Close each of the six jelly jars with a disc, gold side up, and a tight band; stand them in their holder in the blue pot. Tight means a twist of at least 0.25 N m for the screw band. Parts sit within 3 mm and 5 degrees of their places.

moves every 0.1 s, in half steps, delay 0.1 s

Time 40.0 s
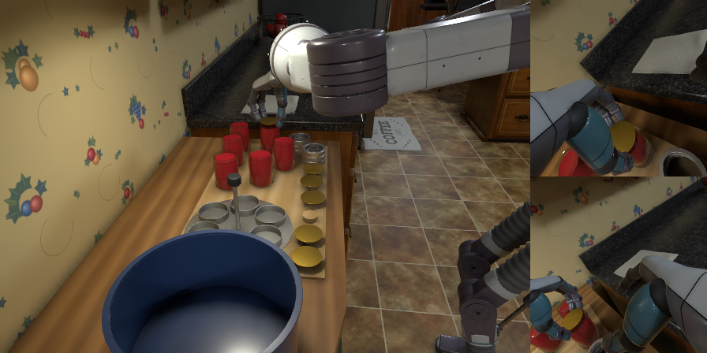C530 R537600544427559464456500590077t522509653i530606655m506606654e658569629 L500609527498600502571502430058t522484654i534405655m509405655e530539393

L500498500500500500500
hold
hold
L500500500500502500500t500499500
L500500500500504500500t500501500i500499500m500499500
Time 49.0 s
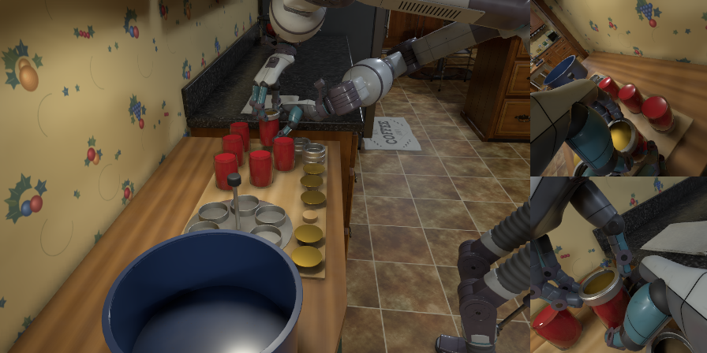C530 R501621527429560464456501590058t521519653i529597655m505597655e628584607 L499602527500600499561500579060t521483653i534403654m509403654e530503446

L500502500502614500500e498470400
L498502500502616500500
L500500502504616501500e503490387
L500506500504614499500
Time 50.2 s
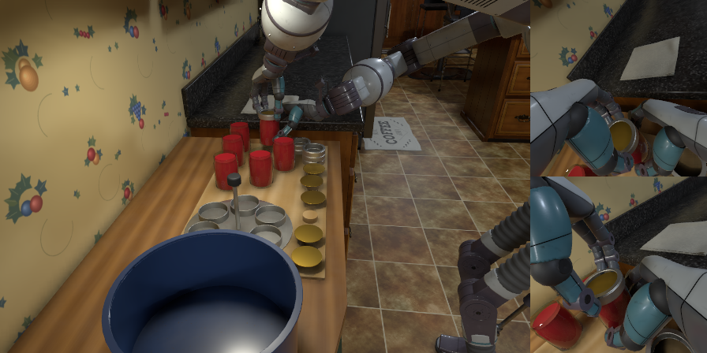C530 R501621527428560464456501590058t521519653i529598655m505598655e628584607 L500603528500600498551498414060t521484653i534404654m508404654e532492407

Ri500479496m501486496e496496501 L498502502502544498500t500480498i499509499e487568467
L500502502502546498500
L498496502504548499500
L500502500502548498500
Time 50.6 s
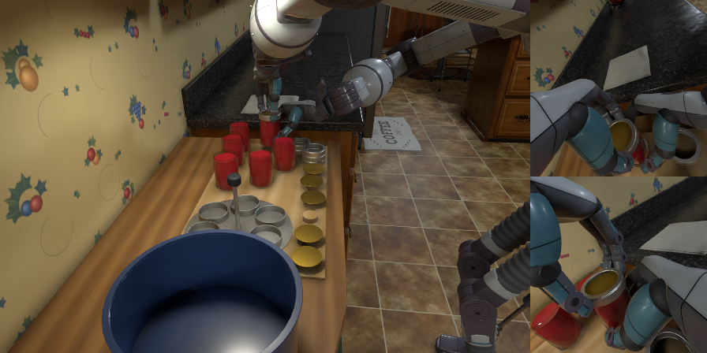C530 R501621527428560465456501590058t521519653i529598655m505598655e628584607 L500603528500600498522498402060t521484653i534404654m508404654e530502402

L502504502504550499500
L501498504504562499500e490576511
L502502502503572496500
L502502502501580496500e487562555
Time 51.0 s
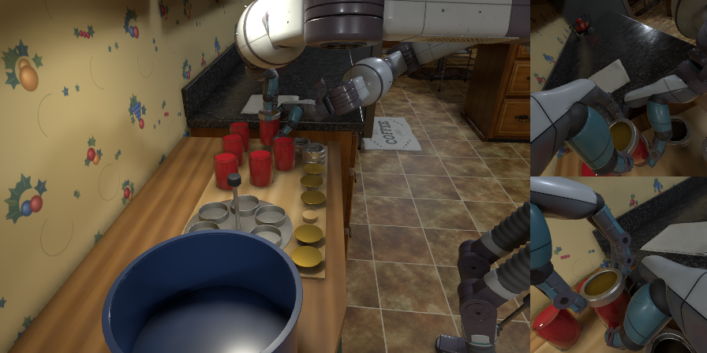C530 R501621527428560465456501590058t521519653i529597655m505597655e628584607 L500603528500600499484499401060t521485653i533404654m509405654e528517401

L504502503501592496500
L504500503501604496500e489540602
L504500503501612496500
L504500503500616498500e498514633
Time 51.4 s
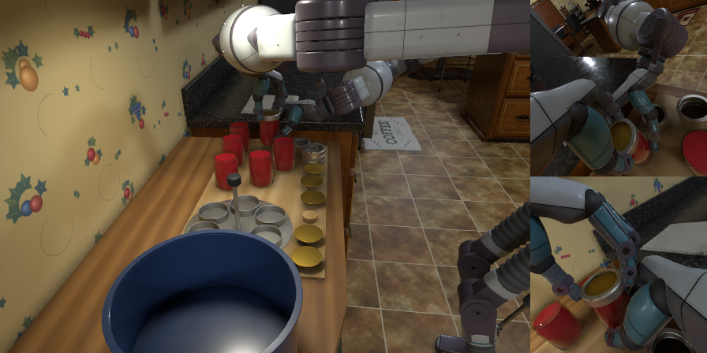C530 R501621527429560465456501590058t521519653i529597655m505597655e628584607 L500603527500600499429499430060t521484653i534404654m509404654e526528414

L506504501498616498500
L504500501498610498500e510496623
L504502501496592499500
L502498500496566499500
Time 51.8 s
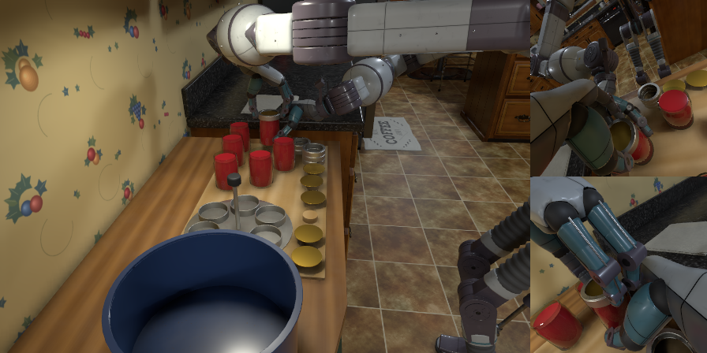C530 R501622527429560464456501590058t521519653i529597654m505597655e628584607 L500603527500600501400500502060t521484653i534404654m509404654e527530438

L504500501496536499500
hold
hold
hold
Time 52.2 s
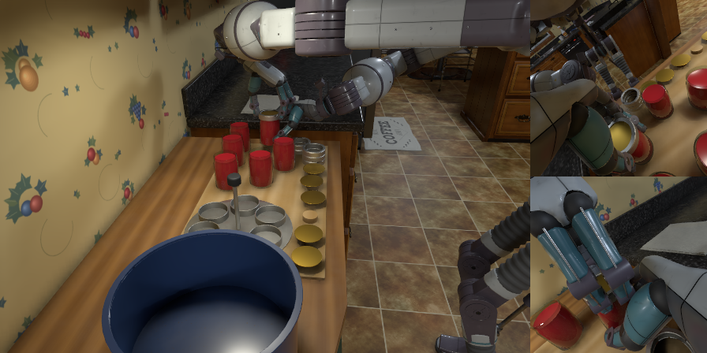C530 R501621527428560464456501590058t521519653i529597654m505597655e628584607 L501603527500600499405501533060t521484653i534404654m509404654e528530447

L502500500500502500500t500485498i500506499m500506499
L502500500500504500500t500496500i500502500m500502500
L502500500500506500500t500501500i499500500m500499500
L502500500500502500500i500499500
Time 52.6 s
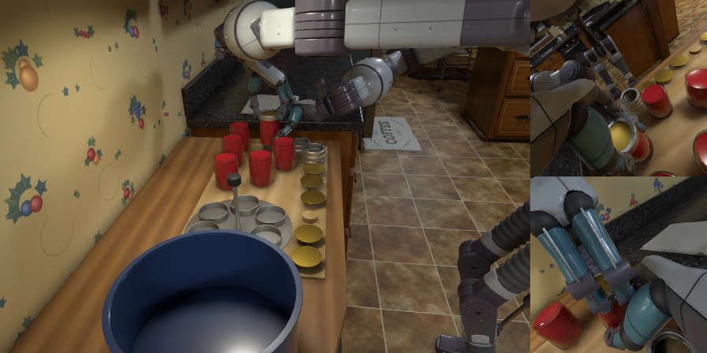C530 R501621527428560464456501590058t521519653i529597654m505597655e628584607 L500603527500600499406500534061t522485653i534403654m509404655e528530447

L502496500500480500500t499500500i500499500m500499500e496494489
L500490500498454500500t500501500i500499500m500498500
L500484500500422500500t500503500i500497500m500496500e489498435
L500484500502400500500t500506500i500491500m500491500e488498401
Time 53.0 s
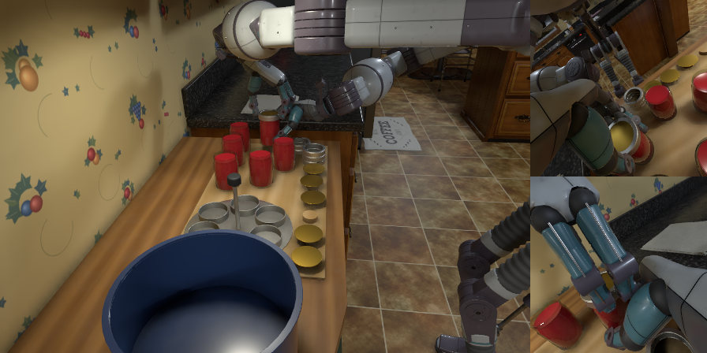C530 R501621527428560464456501590058t521518653i529597654m505597655e628584607 L501603528500600498402500521064t521487653i534402655m509403655e528529445

L498488498502386500500t500507500i500491500m500491500e490496377
L498492500502384498500t500503500i500494500e498492368
L500496500504382499500t500499500i500499500e502486368
L500496502504386501500t500498500m500498500
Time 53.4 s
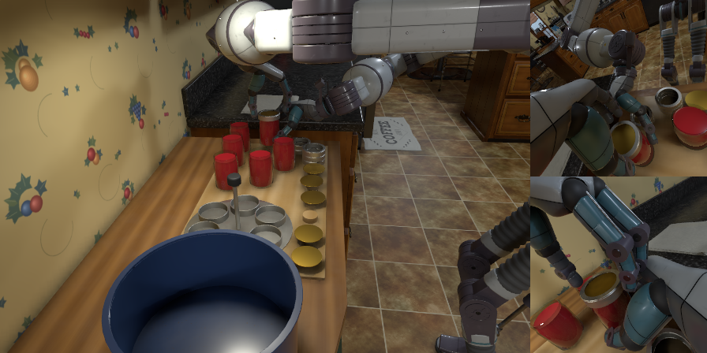C530 R501622527429560464456501590058t521518653i529597654m505597655e628584607 L500601528500600497414499450079t521493653i534393655m509394655e526528424

L500496500504396501500e514464395
L500496500506408501500
L500496500506420501500e513440445
L500500500504432501500
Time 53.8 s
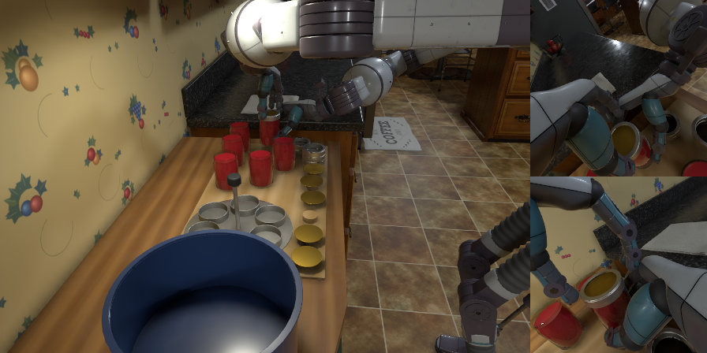C530 R501621527428560464456501590058t521518653i529597654m505597655e628584607 L500600528501600497470498405078t521491653i534393655m509392655e528520404

L500498500502442502500
L500498500502448502500e512422502
L500498500502450502500
L500498498502450500500e513426518
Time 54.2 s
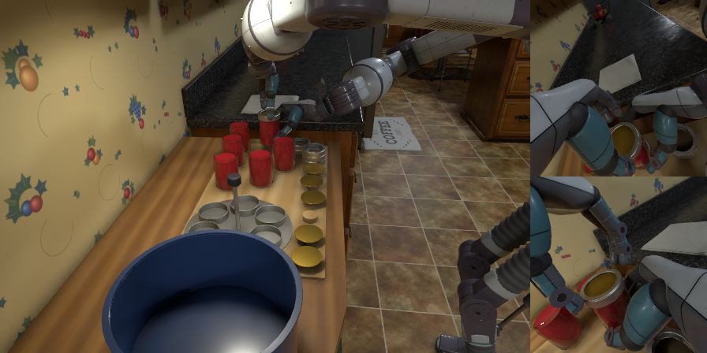C530 R501621527429560464456501590058t521518653i529597654m505597655e628584607 L500601528501600499513499401078t521491653i534393655m509392655e530506401

L500498498500450500500e508458512
L500498500500452502500e502494502
L500504498498452502500e494530489
L496496499500450502500
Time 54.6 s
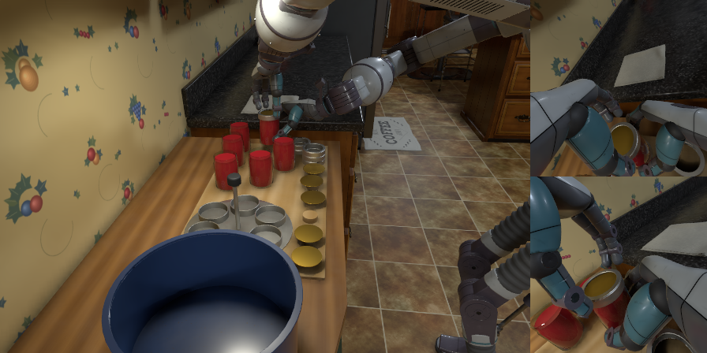C530 R502622527429560464456501590058t521518653i529597654m505597655e628583607 L500601528502600500546499411078t521491653i534393655m509392655e531497403

L498502498500442502500
L498492502499430504500
L502496500498420502500e492502547
L502500500498406502500
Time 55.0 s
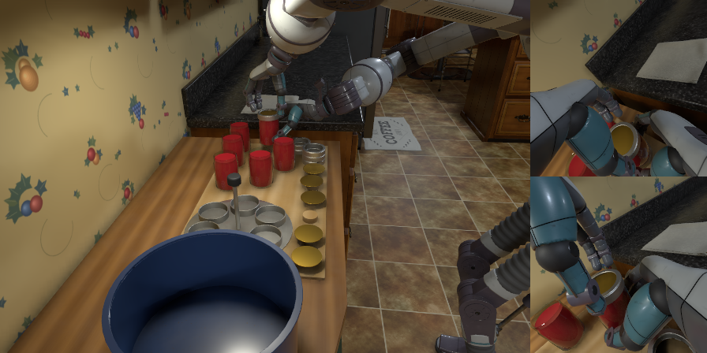C530 R501621527428560464456501590058t521518653i529597654m505597655e627584607 L499600528502600500578499437078t521491653i534393655m509392655e530501404

L500500500497394504500e490496594
L500504498496386501500
L500500498496384501500e496504621
L502498498496384501500
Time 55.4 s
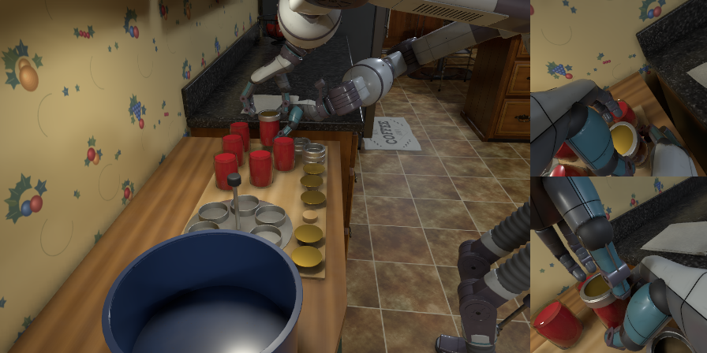C530 R501622527429560464456501590058t521518653i529597654m505597655e627584607 L499601527501600502600499503078t521491653i534393655m509392655e528502419

L504498499494388501500e502522610
L504502499494408501500
L504500501494432501500
L502498498496462499500
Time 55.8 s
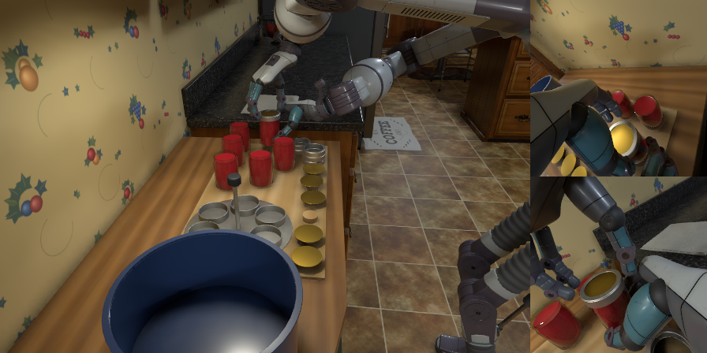C530 R502622527429560464456501590058t521518653i529597654m505597655e627584607 L499601527500600501571499571078t521491653i534393655m509392655e529507439

hold
hold
hold
hold
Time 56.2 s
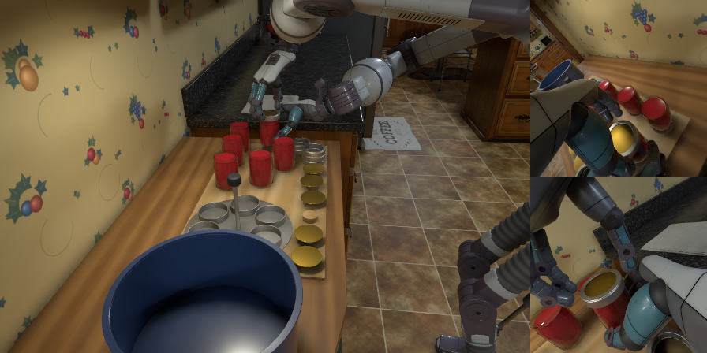C530 R501621527429560464456501590058t521518653i529597654m505597655e627584607 L499600527500600500558500582078t521491653i534393655m509392655e529509443

hold
L502510500t500497500i500503500m500504500
L502518498t500494500i500507500m500507500
L502516498500502500500t500491500i500510500m500510500
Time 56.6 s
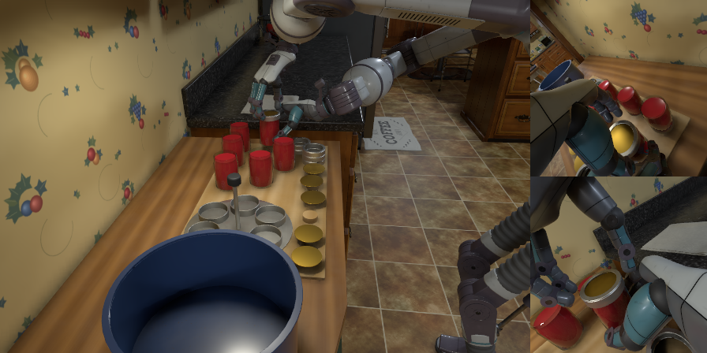C530 R501621527429560464456501590058t521518653i529597654m505597655e627584607 L500601527500600500558500582077t521491653i534394655m509393655e529509443

L500506498500506500500t500489500i500511500m500510500
L500500500500522500500t500490500i500505500m500505500e500488486
L500500500500542500500t500497500i500501500m500502500
L500498500500568500500t501486498i499506499m500507498e499472447
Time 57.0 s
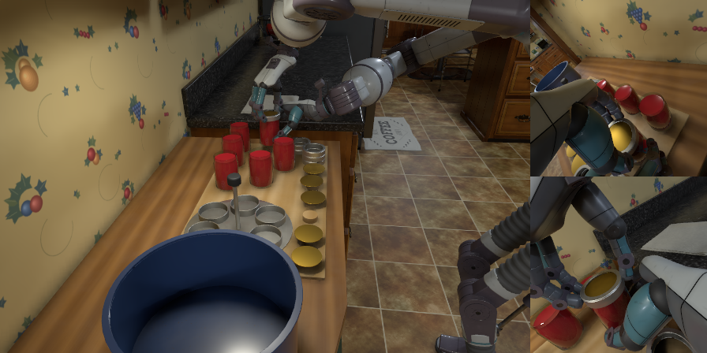C530 R501622527429560464456501590058t521518653i529597654m505597655e627584607 L500603527500600500563500578061t522484654i534403655m509402655e529510442

L500502500502592500500t501475495i498512498m499512496e498470425
L498500500502608500500t501472495i498514498m499514496
L498498500502614498500t501469494i499516497m500516496e502480391
L500500500502616498500i499516498e505488385
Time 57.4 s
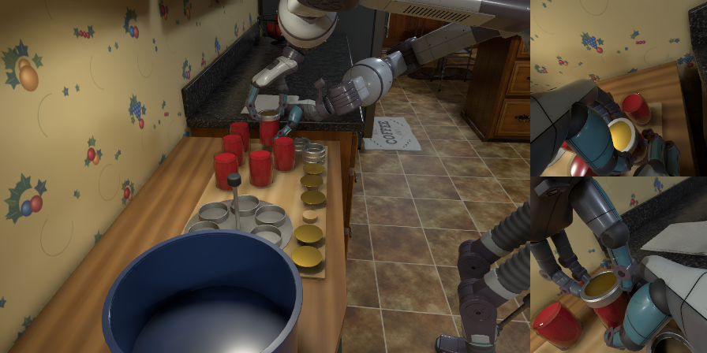C530 R501621527428560464456501590058t522518653i529597654m505597655e627584607 L499603527500600499596500529059t522482653i533404654m508403654e528504429

Rt501531494 L500500502504616499500e509496388
L502500502504608499500e510502402
L500498502504600499500e512490427
L500500502504586499500e511480459
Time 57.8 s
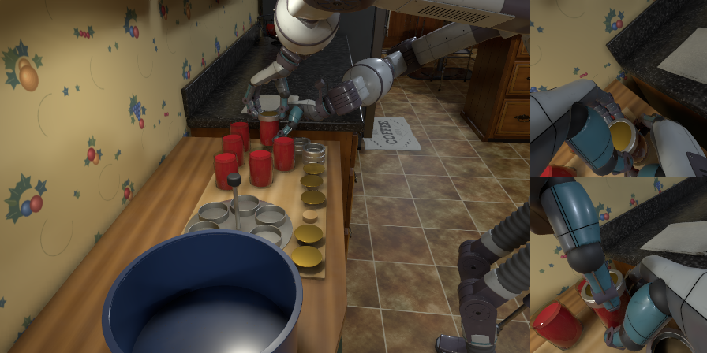C530 R501621527428560464456501590058t522519653i529597654m505597655e628584607 L500603528501600498588498452059t521483653i534405655m509403654e529502409

L500500502504566499500e508480477
L500496502504552499500e506484489
L500498502504548499500
L497494504504548499500
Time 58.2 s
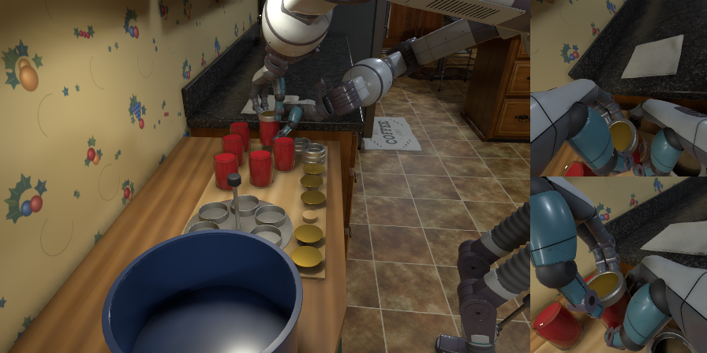C530 R501622527429560464456501590058t521518653i529597654m505597655e628584607 L500604528501600498554498416059t521483653i534405655m509403654e531498404

L498500502504548499500e492558474
L500500502504548499500e490592464
L500500502502550498500e489612470
L500498502502552498500e493608481
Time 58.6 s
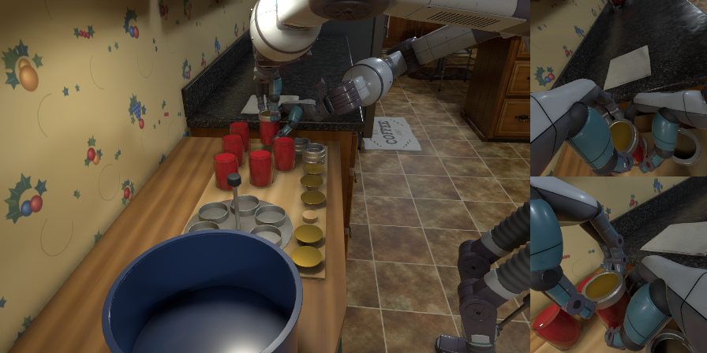C530 R501621527428560465456501590058t521519653i529597654m505597655e628584607 L500604528501600498522498403059t521483653i534405655m509404654e530507400

L501500504504554499500e495608493
L501496504504564499500e496614512
L502500502502574498500e496624536
L502502502502584498500e496610560
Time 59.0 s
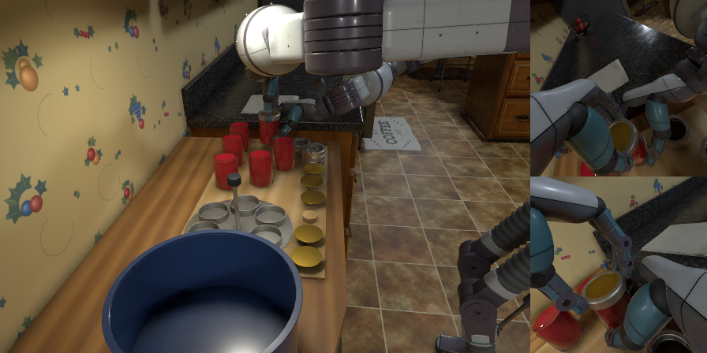C530 R501621527428560465456501590058t521519653i529597654m505597655e628583607 L500603528500600498483498401059t521484653i534405655m509404654e528528399

L502500502502594498500
L504500503503598496500
L505498505501582496500
L506500503498560498500t496469494m500513497
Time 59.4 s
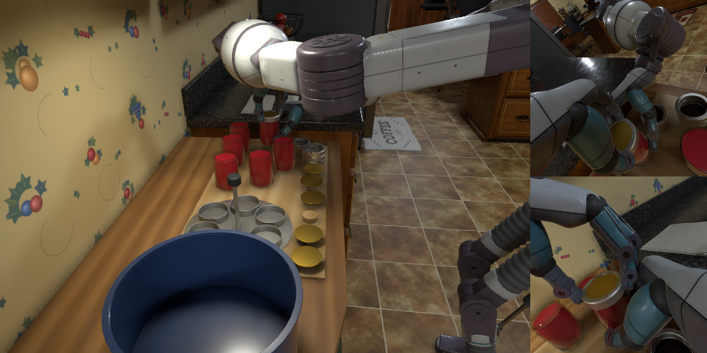C530 R501621527428560465457501590058t522518654i529597654m505596654e627584607 L500604527500600499429500430058t526483653i533405655m509405654e527544413

L506500501498534500500
Rt498533493i501481497m502489497 Lt489469494e499494520
hold
L502500500500504498500t487469494
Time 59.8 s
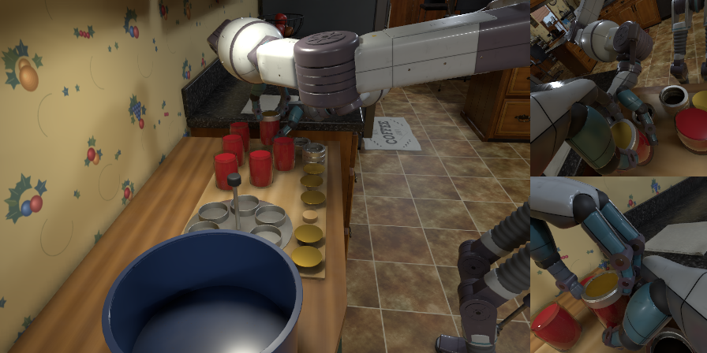C530 R502621527428560466458501591058t525517654i528596654m505595654e627584606 L501604528500600499413499450057t531483653i533405655m508406654e527544422

R500498498t497522497i501488499m501493499
Rt499505500i500497500m500498500 L504502503500508498500t485469494i500514498m502511497
Rt500499500i500501500m500501500 L504502501500510498500
L502500500500510498500
